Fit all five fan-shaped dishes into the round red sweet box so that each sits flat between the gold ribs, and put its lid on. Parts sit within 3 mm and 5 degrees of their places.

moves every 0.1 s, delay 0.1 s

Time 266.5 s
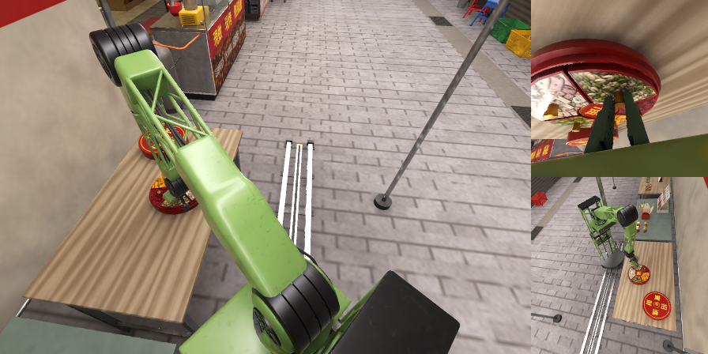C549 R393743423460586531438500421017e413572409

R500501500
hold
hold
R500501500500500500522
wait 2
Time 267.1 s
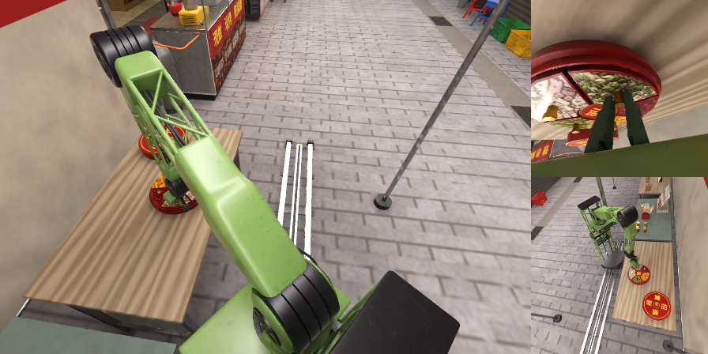C549 R393743423460586531438500421022e413574409

hold
hold
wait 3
R500495500
R500489500
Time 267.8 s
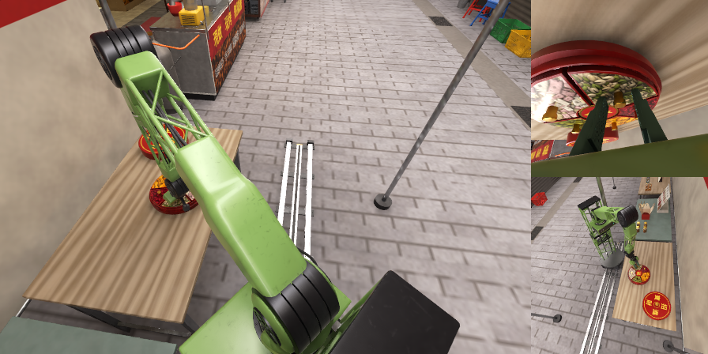C549 R393743423460586531438500421039e413573409

R499483503
R498479508500500500517
R495477519500499500500
R492477529500498500500
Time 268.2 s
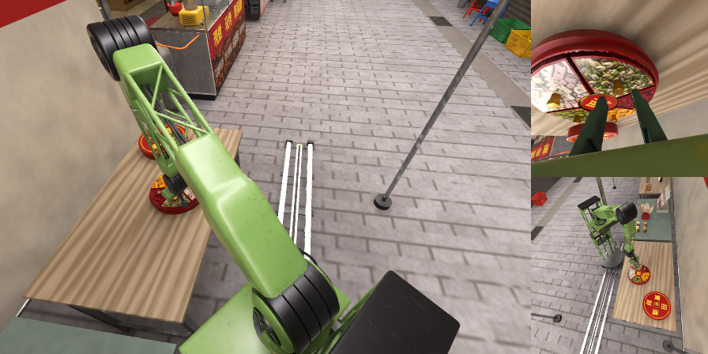C549 R392736426460586531438500421047e417564407

R489484536500498500500
R488490539500498500500
R488496541500498500500
R489499541500497500500
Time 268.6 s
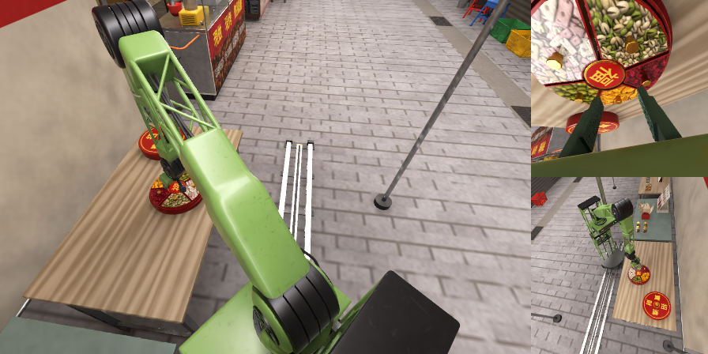C549 R388730439459586530440500420056e422560408

R488500540
R488500541501498500500
R488500541501497501500
R488500541
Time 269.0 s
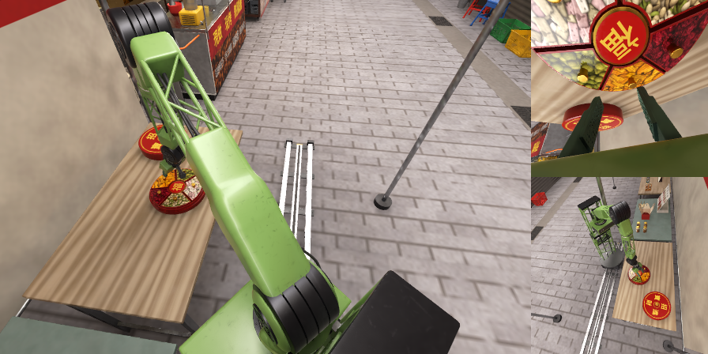C549 R383729457458586529443500418056e427563413

R489500541500498500500
R489500540500498500500
R489500540501497500500
R488499539
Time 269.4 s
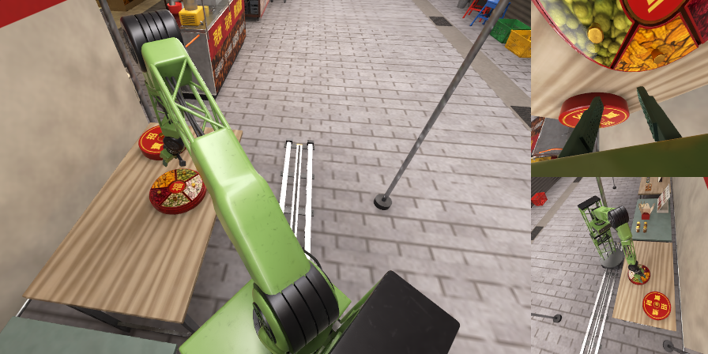C549 R377730476456586527447500415056e430570420

R489499538500498501500
R490500537500498501500
R490500536501498500500
R489500535501498500500
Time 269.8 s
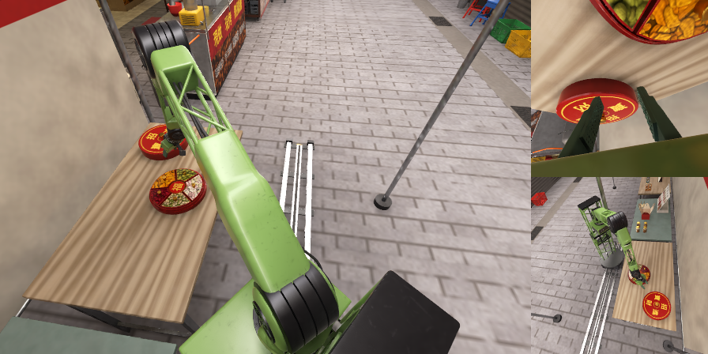C549 R373730492455586526450500414056e432578424

R489500536500498501500
R489500539500498501500
R489500540500498500500
R488500540501497500500
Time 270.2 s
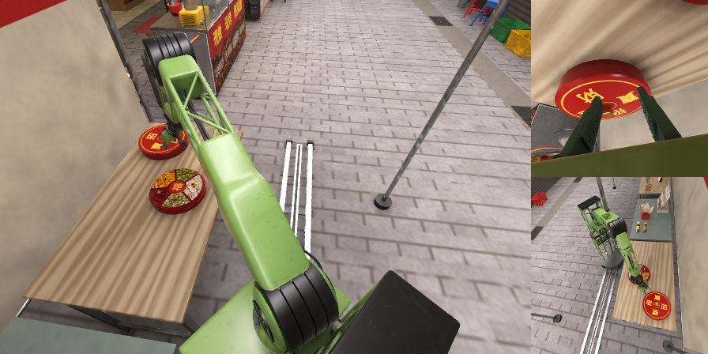C549 R368730506454585525452500412056e433585428

R489500537
R491500530
R494500521500499500500
R497499512
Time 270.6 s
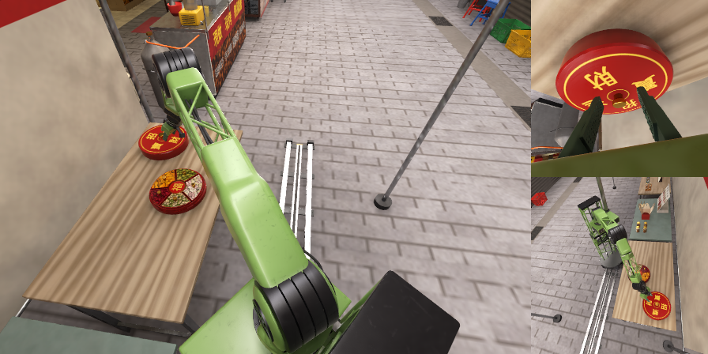C549 R364730523454585524455500411056e434598433

R498500506
R499499502501500501500
hold
hold
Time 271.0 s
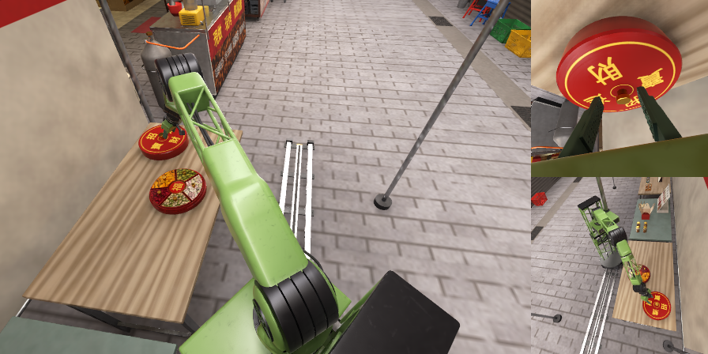C549 R363730525453585524456500410056e434599434

hold
R499500501
R497501502
R490504505
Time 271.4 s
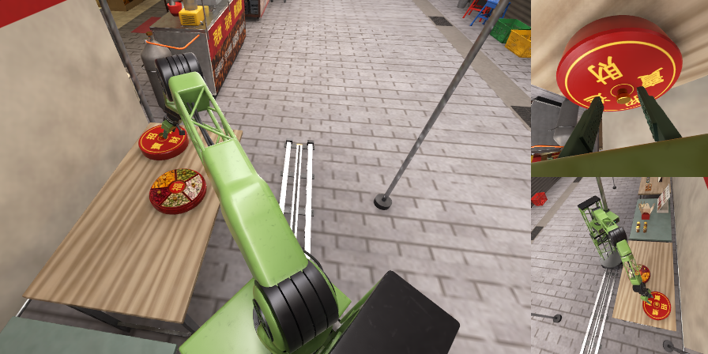C549 R362730526453585524456500410056e434600434

R481508509
R474514513
R472518514
R475517512
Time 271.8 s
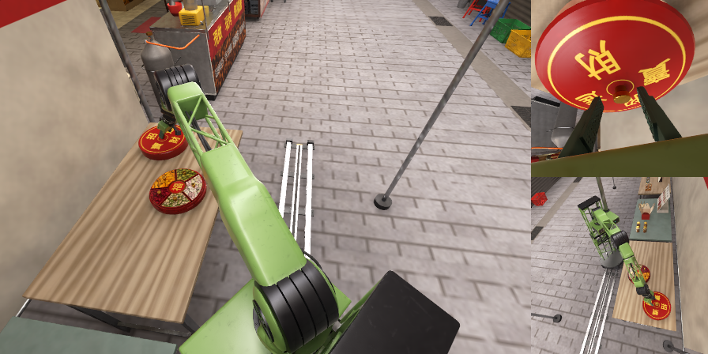C549 R354734530453585523456500410056e431608434

R481515509
R489510506
R495506503
hold
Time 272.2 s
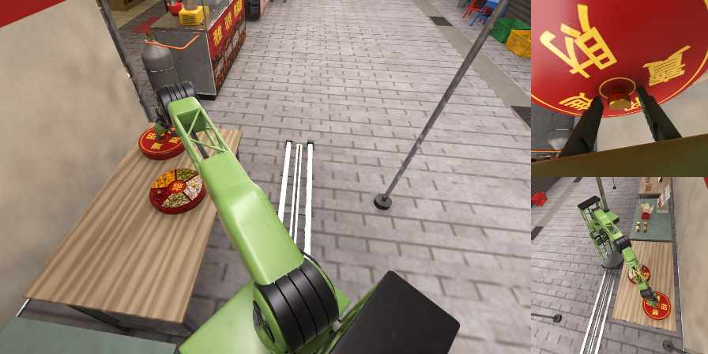C549 R347739533453585523456500410056e427622434

R500501500
hold
R500500500499500500460
R500499500499500500460
